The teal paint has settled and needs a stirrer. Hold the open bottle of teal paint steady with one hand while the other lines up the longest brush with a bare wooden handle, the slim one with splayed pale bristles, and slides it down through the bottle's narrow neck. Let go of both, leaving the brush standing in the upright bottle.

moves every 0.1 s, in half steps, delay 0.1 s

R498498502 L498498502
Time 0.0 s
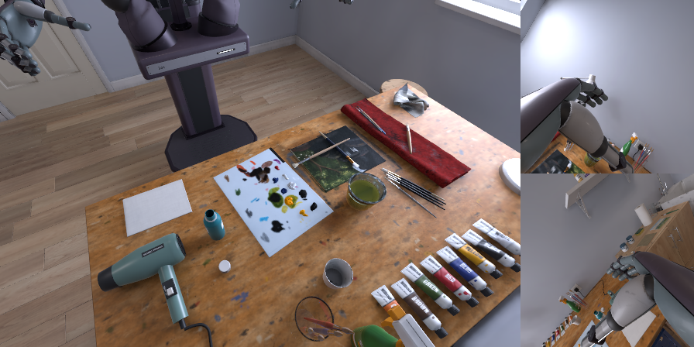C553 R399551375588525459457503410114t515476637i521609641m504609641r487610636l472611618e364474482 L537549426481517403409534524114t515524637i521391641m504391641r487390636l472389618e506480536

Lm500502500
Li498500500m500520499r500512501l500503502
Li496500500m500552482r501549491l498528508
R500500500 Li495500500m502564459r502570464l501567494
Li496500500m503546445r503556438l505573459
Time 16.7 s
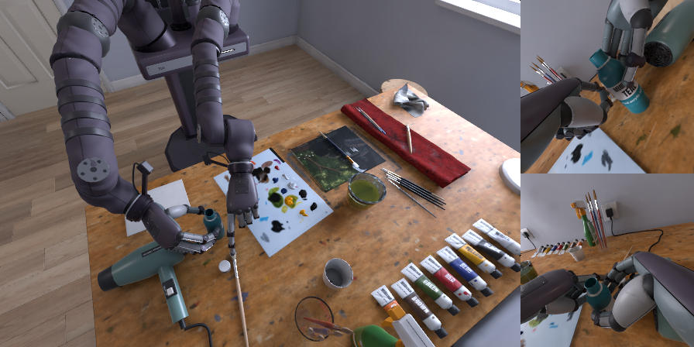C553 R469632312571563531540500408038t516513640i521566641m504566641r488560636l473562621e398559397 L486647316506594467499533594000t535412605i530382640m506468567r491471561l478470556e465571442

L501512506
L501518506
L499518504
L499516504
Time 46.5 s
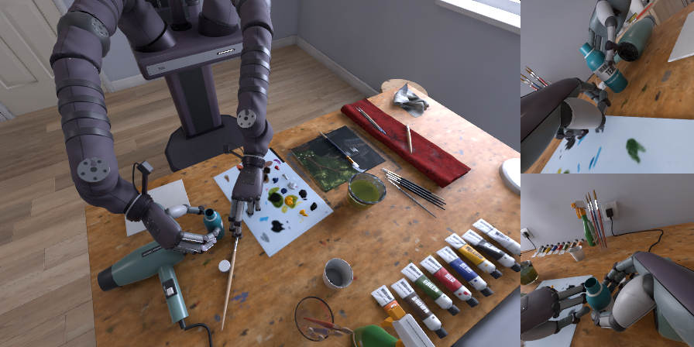C553 R469632312571563531540500408038t515513640i521566641m504566641r488560636l473562621e398559397 L487652327498593463525537590005t535412605i521391640m503391642r491471561l478470556e495558445

L497502515502500500500i501500500m501503501
L498502511m501502501
hold
Lm500502501
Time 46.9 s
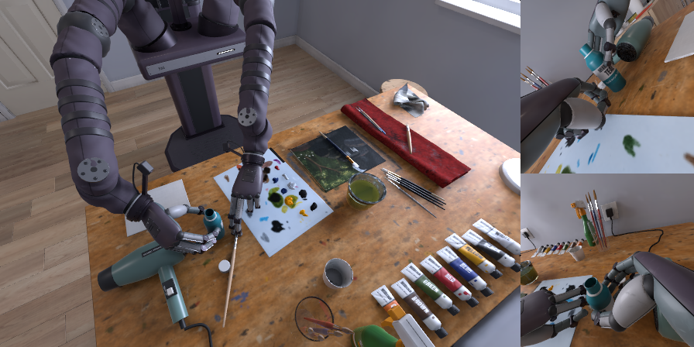C553 R469632312571563531540500408038t515513640i521566641m504566641r488560636l473562621e398559397 L487652329498593463524536590007t535412605i522390641m503390642r491471561l478470556e498557446

Li499500500
Li498500500m500502502
L496502509502494500500i499500500
L492502512502486500500
L487502517502476500500
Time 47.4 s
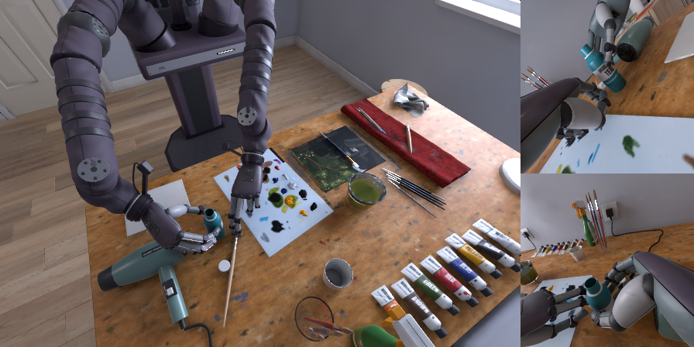C553 R469632312571563531540500408038t515513640i521566641m504566641r488560636l473562621e398559397 L486652329499593463523537590007t535412605i520390641m502390643r491471561l478470556e498557446

L484502521502472500500
L480504526502470500500m500502501
L479504530502472500500i501501500e513496506
L476502535502474500500
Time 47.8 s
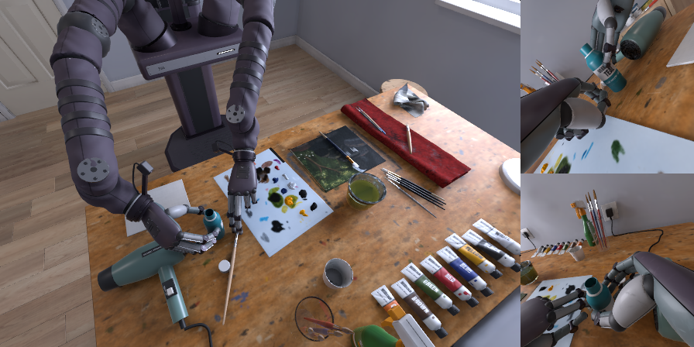C553 R469632312571563531540500408038t515513640i521566641m504566641r488560636l473562621e398559397 L484652331505593463509537593008t535412605i521390641m502387644r491471561l478470556e499554446

L473502540502476500500m501503501
L469500542502476500500i500501500
L465500543502476500500m500503502
L461500544502476500500i499501500m500503502
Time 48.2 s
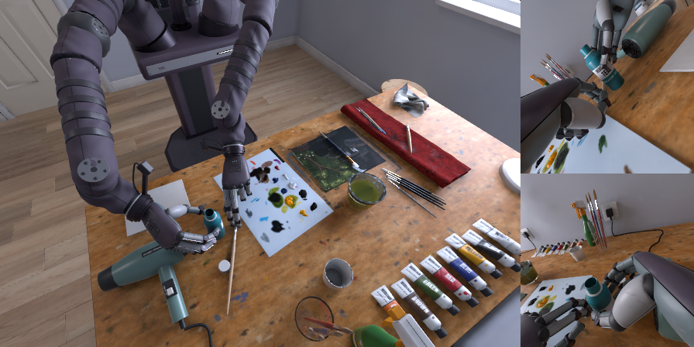C553 R469632312571563531540500408038t515513640i521566641m504566641r488560636l473562621e398559397 L480652337510593464495537593008t535412605i522391640m503386644r491471561l478470556e502553447

L459500542502476500500m500502501
L459500540502478500500i499500500
L462500538502480500500i500499500m501502501e480498493
L465500533502484500500e485502495
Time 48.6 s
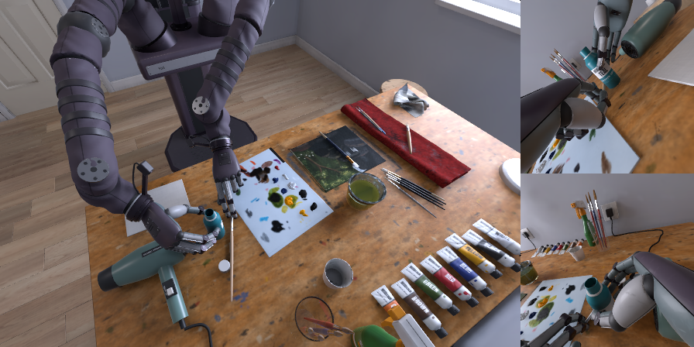C553 R469632312571563531540500408038t515513640i521566641m504566641r488560636l473562621e398559397 L474652343515593466483537591009t535412605i521391640m502385645r491471561l478470556e499551446

L473500528502486500500
L480500522m500502501
L485500517500494502500
L490500512500496502500i500501500
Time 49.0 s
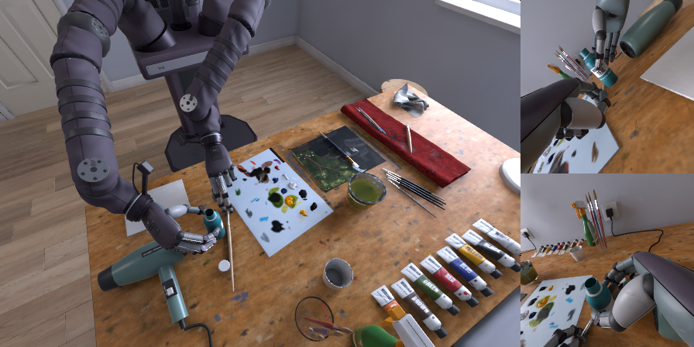C553 R469632312571563531540500408038t515513640i521566641m504566641r488560636l473562621e398559397 L470652347517593467476536590010t535412605i521390640m502384645r491471561l478470556e497551446

Li500502501m501503501
Li500502501m501502501
Li500502501
Li500503501m500502501
Li500503500
Li500502500
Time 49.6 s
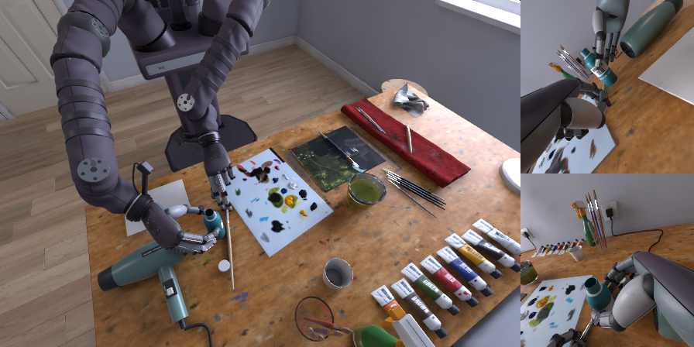C553 R469632312571563531540500408038t515513640i521566641m504566641r488560636l473562621e398559397 L469652348517593467475536590010t535412605i521391641m502383646r491471561l478470556e496551445

L497498505502500500500i501500499m501502501
L493498507502498500500
L488498512i500499500
L485498517500496500500m500502501
L480498522500494500500
